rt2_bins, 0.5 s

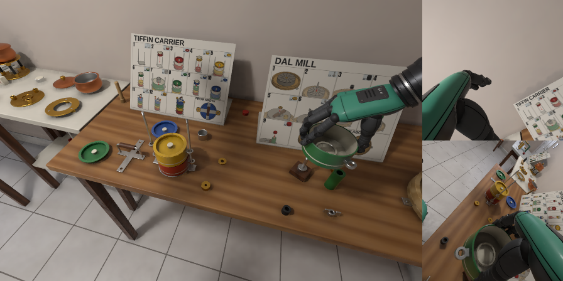R 405 -258 230, 6 -1 -100, 24 97 0, 96, tips 15 -8 124, 21 103 125, 4 102 126, -13 100 122, -28 98 106. L 577 296 527, 56 -10 -82, -81 15 -57, 96, tips 15 19 119, 21 -109 123, 4 -113 122, -12 -113 118, -28 -111 97. Base. Head 0 42. Camera 113 0 541, 70 0 -72, 0 -100 0

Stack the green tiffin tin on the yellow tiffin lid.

0 158 173 167 128 127 131 40 128 128 128 128 128 128 128 128 128 128 128 128 128 128 128 128 128 128 128 128 128 0 128 128 128 128 128 128 128 128 128 128 128 128 128 128 128 128 128 128 128 128
